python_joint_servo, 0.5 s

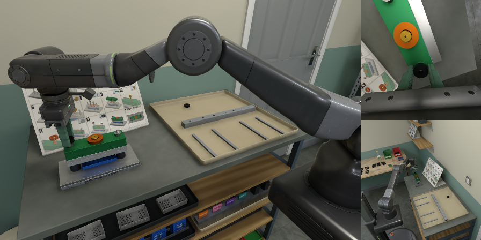R joints -59 74 19 0 87 166, 511 614 132, 0 -1 -100, -95 30 -1, 30. Torso joints 539. Base. Camera -113 575 499, 77 -42 -48, -46 -89 3
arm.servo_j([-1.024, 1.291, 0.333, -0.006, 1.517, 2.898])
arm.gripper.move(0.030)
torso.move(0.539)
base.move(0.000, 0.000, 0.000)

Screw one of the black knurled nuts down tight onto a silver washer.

arm.servo_j([-1.024, 1.290, 0.336, -0.006, 1.515, 2.904])
arm.gripper.move(0.045)
